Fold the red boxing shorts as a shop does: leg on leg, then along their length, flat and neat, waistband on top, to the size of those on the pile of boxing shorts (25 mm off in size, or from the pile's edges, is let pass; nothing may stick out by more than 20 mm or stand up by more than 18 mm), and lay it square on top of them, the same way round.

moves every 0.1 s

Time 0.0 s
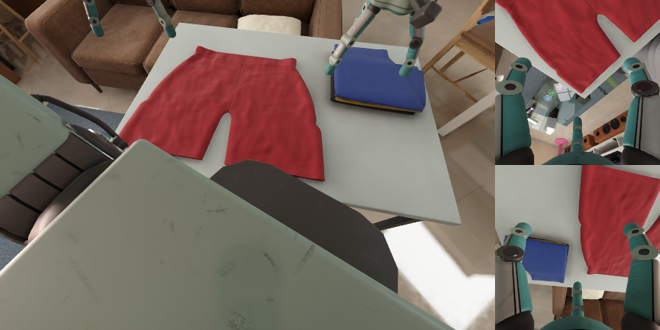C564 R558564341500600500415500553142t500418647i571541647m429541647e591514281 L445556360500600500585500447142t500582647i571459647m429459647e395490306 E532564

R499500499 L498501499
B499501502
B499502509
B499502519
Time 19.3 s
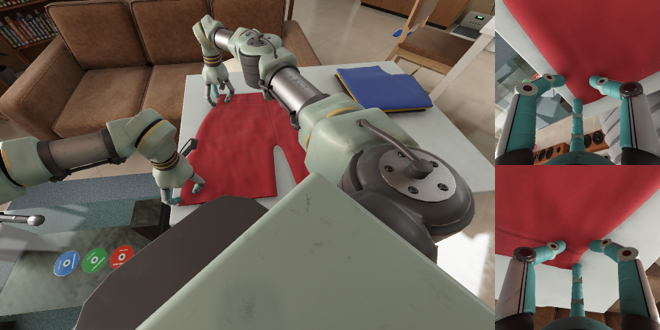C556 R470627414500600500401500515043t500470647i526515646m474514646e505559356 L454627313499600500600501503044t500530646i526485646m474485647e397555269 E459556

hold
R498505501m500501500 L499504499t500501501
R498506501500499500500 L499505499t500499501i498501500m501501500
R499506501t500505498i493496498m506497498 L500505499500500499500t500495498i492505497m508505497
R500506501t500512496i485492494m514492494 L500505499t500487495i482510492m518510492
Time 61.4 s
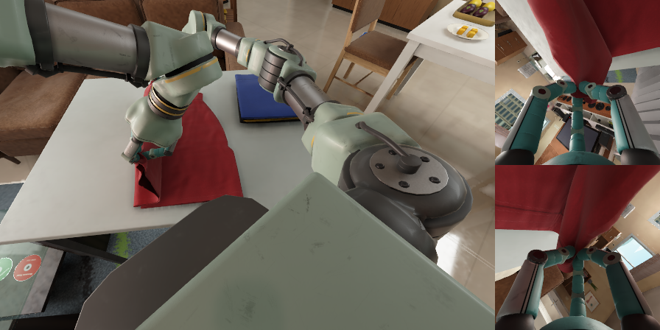C556 R422599404421561498440422483002t500488645i505505643m494505644e521564357 L444584311438578492578562510005t500511644i508495644m491495644e432506274 E459556

R513512499500498497500 L522523501502499494500
R513512499501498497500 L522522501501499493500
R514512499501498497500 L522522501501499493500
R514512500501497497500 L522522500501499493500e501526511
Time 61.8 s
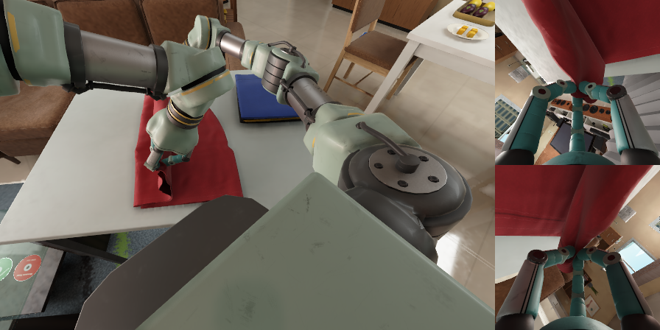C556 R426603404423564496438424481002t500488645i505505643m494505644e523565357 L452592312445583493582556512005t500511644i508495644m491495644e433512278 E459556

R514512500501497497500 L522522500502499493500
R514511500502497497500 L522522500502499493500
R514511499502497497500 L522521500502499493500
R514511499502497497500 L522521500502499494500
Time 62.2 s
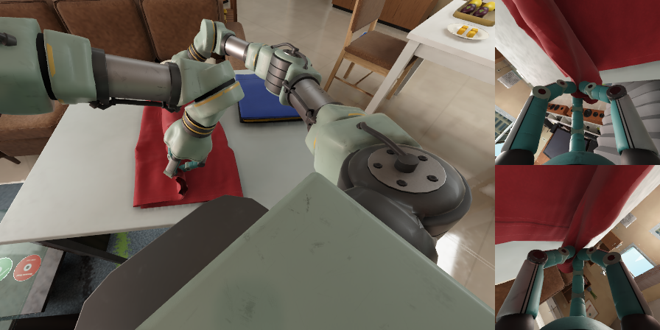C556 R431608405425566495436426478002t500488645i505505643m494505644e524566357 L459599313451587494586549514005t500511644i508495644m491495644e434520281 E459556

R513511499501497497500 L522521500502499494500
R513511500501498496500 L521521500502499493500
R513510500501498496500 L521520501501499492500
R512510500502497496500 L520519500501499492500
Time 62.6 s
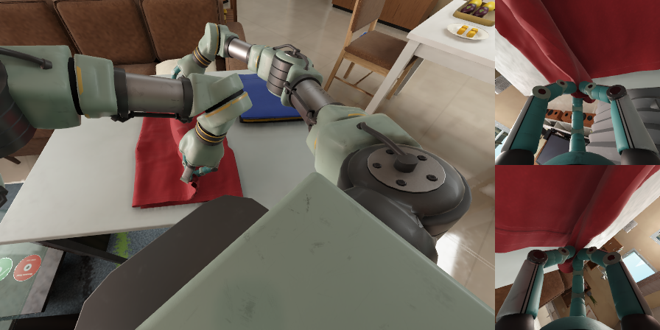C556 R435612405428569493434429475002t500488645i505505643m494505644e525567357 L466607314458591494589542516005t500511644i508495644m491495644e435527283 E459556

R511509500502497496500 L519518500501499492500
R510508500503497497500 L517517499501499493500
R509507499502497497500 L515515500501500493500
R508505499502498497500 L513513499501500494500
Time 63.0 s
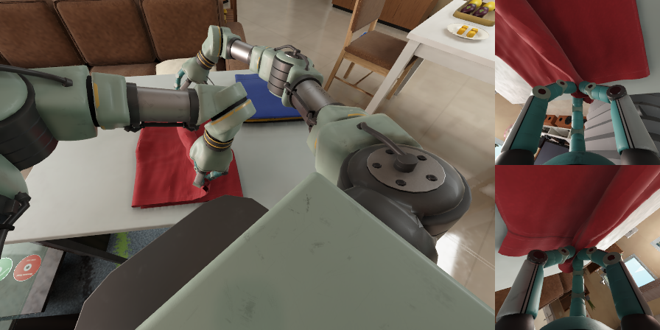C556 R438615406431572493432432471002t500488645i505505643m494505644e526567357 L472613314465594495592535517005t500511644i508495644m491495644e435533284 E459556

R507504499502498497500 L511510499501500495500
R505502499 L509508499501499496500
R504502498 L507506499501499496500
R503501498501499499500 L505504499
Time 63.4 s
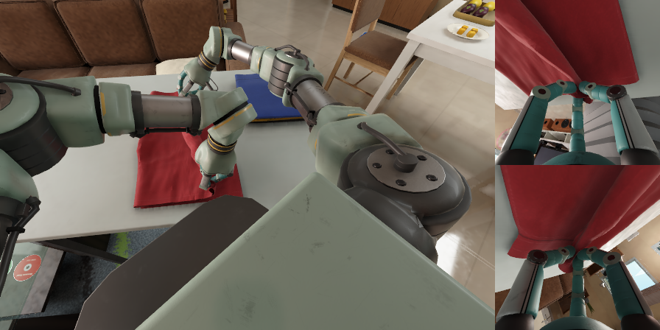C556 R440617406433574493431434469002t500488645i505505643m494505644e526567358 L475616314470595496594530518005t500511644i508495644m491495644e435537285 E459556

L503502499
R501499498
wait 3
R501498498 L501499498500500499500
R502499498 L502500498
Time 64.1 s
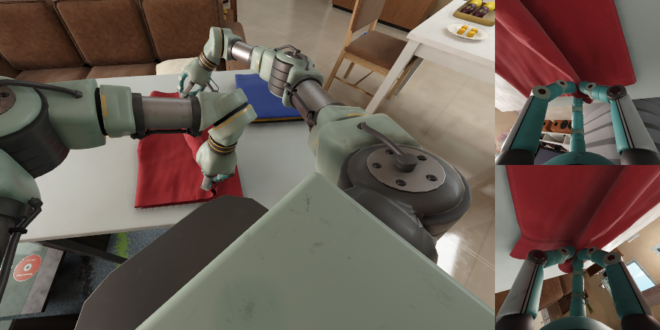C556 R440617406433574493431435468002t500488645i505505643m494505644e526567357 L476617314471596496594529518005t500511644i508495644m491495644e434538285 E459556

R504500498 L504501499501500497500
R506501499501499500500 L506503499501500497500
R507502499 L508504499501500496500
R508502499 L509504499500500495500
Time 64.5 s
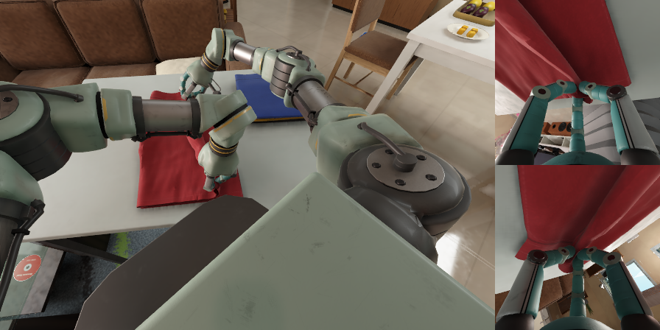C556 R442619407433574492431435467002t500488645i505505643m494505644e527567358 L478618314475597497595526518005t500511644i508495644m491495644e434540285 E459556

R509503499501499500500 L509504500501500495500
R509502499 L509504500501500494500e496514500
R509503499501499500500 L509505499501500495500e497514500
R508503499 L509505499500500495500e498514500
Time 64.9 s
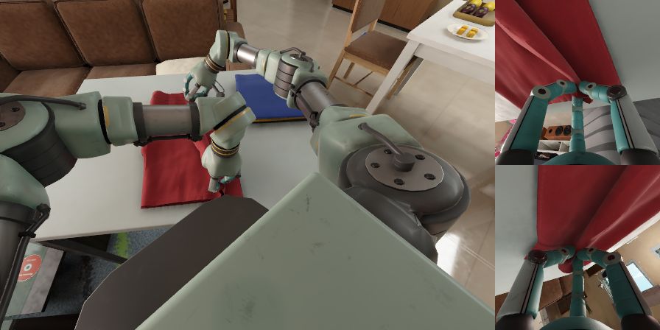C556 R445620407433574492432435466002t500488645i505505643m494505644e530568358 L481620315480598497596520518005t500511644i508495644m491495644e433544285 E459556

R508503499501499500500 L508505499500500495500
R508503499 L508504499501500495500
R506501499 L506503499501500496500
R504500499501500500500 L505502499
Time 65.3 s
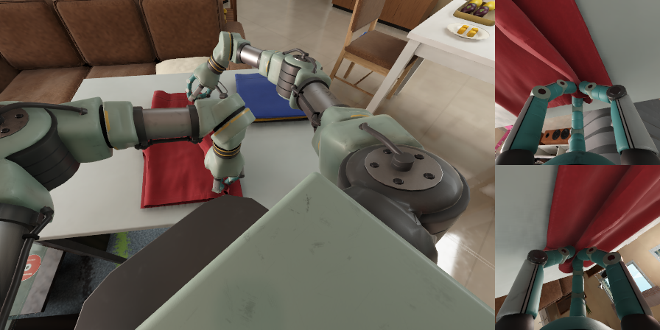C556 R447621407433574492432435466002t500488645i505505643m494505644e531569358 L484621315485599498597515518005t500511644i508495644m491495644e432546285 E459556

R502499498 L502501499500500498500
hold
R501498498 L500499498
hold
hold
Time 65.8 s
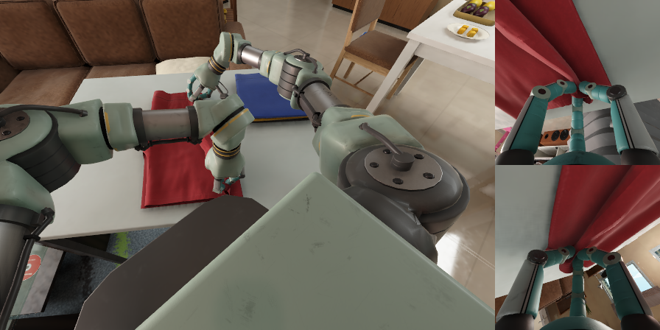C556 R447621407433574493432435465001t500488645i505505643m494505644e532569358 L484622315487599498597514518005t500511644i508495644m491495644e431547284 E459556

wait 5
Rt500512494i490492493m511492492 Lt500490495i487507492m513507492
R500497498t500506497i497496497m504496496 Lt500496498i494503497m506503497
R500496498t500496500i508502502m494502501 Lt500505501i504498501m496498501
R500495498t500494502i511505504m490505503 Lt500508502i508495503m492496503
R501496498500500499500t500489502i516507504m486507503 L501499499t500512502i512493503m488493503
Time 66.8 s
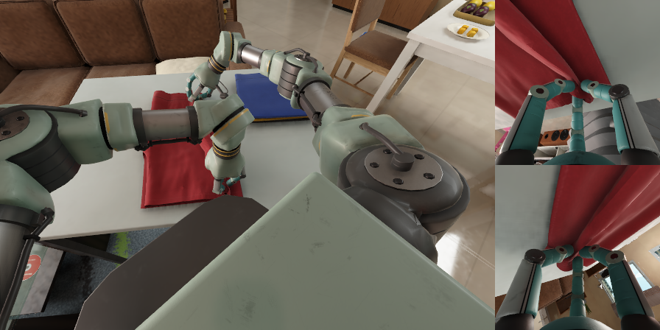C556 R447621407433574493432435465014t500483646i512507645m488507645e532569358 L484622315487599498597514518015t500517646i513492645m487493646e431547284 E459556

R501497498500500498500t500492502i511505503m490505503 L502499499t500508501i509495502m492496502
R503498498501500496500t500493500i508504501m492504501 L503499500500500499500t500506500i507496500m494496500
R504497498501500494500t500498500i503502500m497502500 L505498500501500497500m497498500
R506497498501500491500t500498500i503502500m497502500 L507498500501500496500t500503500i503498500m497498500
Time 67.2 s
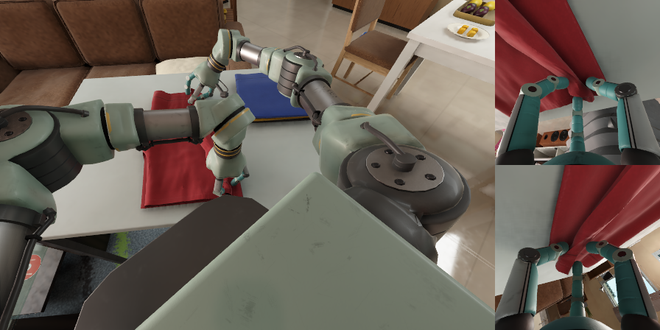C556 R448620408437577493429439465032t500475647i521512647m479512647e532567358 L485622315488599498598512518032t500524646i521488646m479488647e432547285 E459556

R508496498501500488500 L509498500501500495500
R509497497502500486500t500499500i501501500 L511499501501500494500
R510497498502500486500 L511499501501500494500i501500500
R510497498502500486500 L511499501501500494500
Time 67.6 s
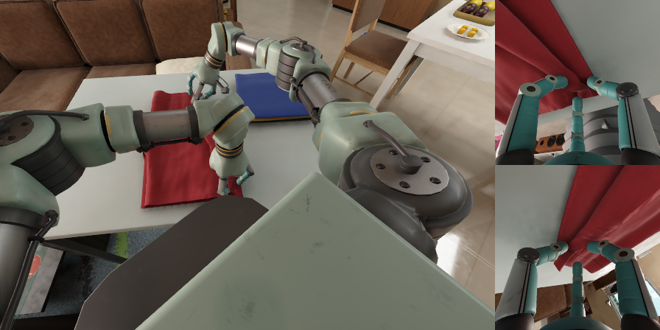C556 R452620408449586495421451464035t500474647i522513647m478513647e530563359 L489622316495600499598506518036t500526647i522487647m478487647e431549284 E459556

R510497498501500486500 L511498501501500494500
R510498497501500487500 L511498501501500494500
R510498497501500488500 L511499501500500494500
R511498498501500488500 L511499501500500494500
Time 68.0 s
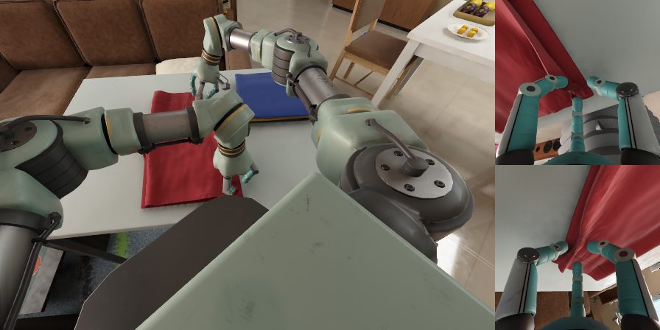C556 R455620408462592496415463463035t500474647i522513647m478513647e527559359 L493622317501600499598499518036t500526647i523487646m478487647e431552284 E459556

R512498498502500488500 L511499501501500494500
R513498498502500488500 L511498501501500494500
R512498497502500488500 L510498501501500494500
R511499497501500489500 L509498501501500494500
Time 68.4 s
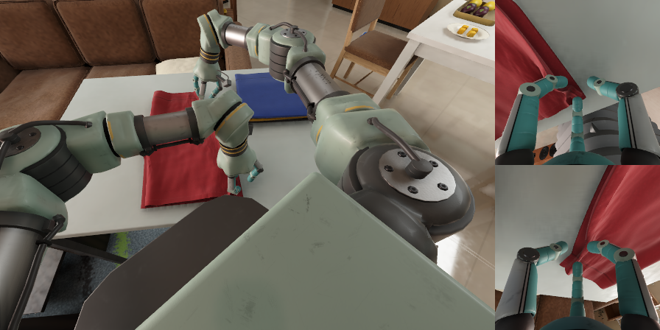C556 R460621408475597498410476463035t500474647i522513647m478513647e525556359 L497621318508600500598492518036t500526647i523487646m478487647e431554284 E459556

R509499498501500491500 L508499501501500495500
R507498498500500493500 L506499500
R505498498 L504499500500500498500
R503498497500500498500
